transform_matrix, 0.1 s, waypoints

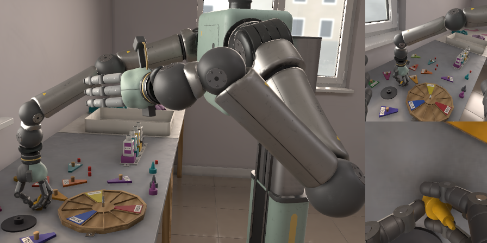R 654 -169 20, 0 -1 -100, -100 -2 0, 24, tips 0 -8 139, 23 3 140, 0 33 148, -23 4 140. L 379 226 462, 33 -93 -16, -94 -34 4, 126, tips 0 76 145, 23 -74 147, 0 -74 147, -23 -74 147. Base. Camera 411 1044 585, -19 -95 -23, -98 19 4
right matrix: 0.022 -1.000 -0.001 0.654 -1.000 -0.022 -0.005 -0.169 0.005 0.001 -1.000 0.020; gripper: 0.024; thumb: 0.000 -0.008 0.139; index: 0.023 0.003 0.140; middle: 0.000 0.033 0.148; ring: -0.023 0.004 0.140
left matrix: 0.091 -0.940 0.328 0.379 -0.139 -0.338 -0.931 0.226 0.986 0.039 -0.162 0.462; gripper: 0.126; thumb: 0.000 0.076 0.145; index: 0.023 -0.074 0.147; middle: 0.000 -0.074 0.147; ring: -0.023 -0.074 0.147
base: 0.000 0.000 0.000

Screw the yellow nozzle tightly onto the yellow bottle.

right matrix: 0.021 -1.000 0.001 0.650 -1.000 -0.021 0.003 -0.173 -0.003 -0.001 -1.000 0.062; gripper: 0.009; thumb: 0.000 -0.004 0.139; index: 0.023 0.008 0.143; middle: 0.000 0.007 0.141; ring: -0.023 0.007 0.143
left matrix: 0.090 -0.940 0.328 0.379 -0.140 -0.338 -0.931 0.226 0.986 0.038 -0.162 0.462
base: -0.001 0.000 0.000
